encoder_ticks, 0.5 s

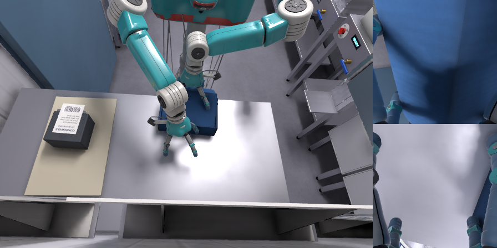R joints 89 15 -103 40 113 -51 -93, 640 -50 951, 26 20 -95, -66 75 -2, 126, tips 0 -73 123, 71 0 124, 0 70 124, -72 0 123. L joints 91 17 -88 83 -98 73 129, 453 -30 973, 17 -1 -99, 72 68 11, 126, tips 0 98 105, 65 0 122, 0 -65 123, -99 0 106. Torso joints 531. Base. Camera 920 -84 1649, -45 6 -89, -3 100 8
3062,2216,876,2499,3331,1471,985,126,0,-73,123,71,0,124,0,70,124,-72,0,123,3078,2238,1042,2991,931,2876,3516,126,0,98,105,65,0,122,0,-65,123,-99,0,106,531,0,0,2048

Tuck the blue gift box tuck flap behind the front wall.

3065,2220,873,2513,3329,1472,994,126,0,-73,123,75,0,122,0,75,122,-72,0,123,3086,2221,1067,2876,990,2899,3409,126,0,98,105,64,0,125,0,-61,124,-94,0,109,531,0,0,2048
